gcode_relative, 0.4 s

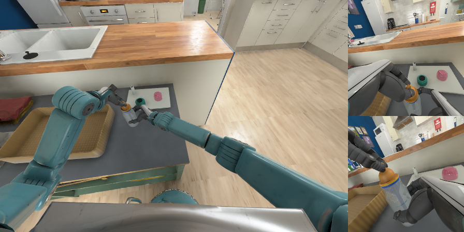R 522 233 61, -12 88 -45, 99 13 -1, 50, tips 16 13 124, 22 78 125, 5 79 125. L 521 241 174, 31 -39 -87, -78 -62 0, 6, tips 16 -30 124, 16 -58 126, 7 -45 63. Base. Camera 170 1 562, 58 1 -81, 2 -100 0

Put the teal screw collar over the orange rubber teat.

T1 G91 G1 X0.0 Y0.0 Z0.0 A0.0 B0.0 C0.0 S35.1
T2 G91 G1 X23.4 Y5.0 Z25.3 A3.8 B3.1 C2.8 S43.1
T2 M100 (thumb) -0.3 22.5 0.1
T2 M100 (index) -0.1 -23.0 -0.3
T2 M100 (middle) -0.5 0.7 7.7
